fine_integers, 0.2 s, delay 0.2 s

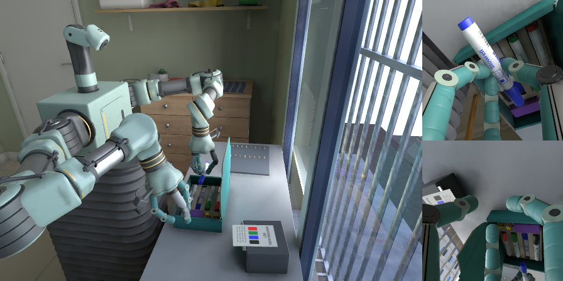R 408 -303 158, 34 0 -94, -66 71 -24, 39, tips 0 -28 146, 24 14 146, -24 14 146. L 402 14 91, 0 1 -100, 100 -2 0, 13, tips 0 20 147, 8 -7 145, -9 -7 145. Base. Camera 573 -820 626, -14 89 -44, 99 15 -2
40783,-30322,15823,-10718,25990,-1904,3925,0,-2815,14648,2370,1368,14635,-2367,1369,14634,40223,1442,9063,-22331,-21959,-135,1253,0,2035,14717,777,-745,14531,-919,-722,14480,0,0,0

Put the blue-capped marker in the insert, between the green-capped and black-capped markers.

40778,-30289,15848,-10722,25981,-1907,3961,0,-2797,14604,2403,1383,14645,-2400,1384,14645,40080,-4262,5629,-22362,-21995,-91,0,0,1286,14383,520,-349,14359,-685,-367,14325,-13,-3,-1
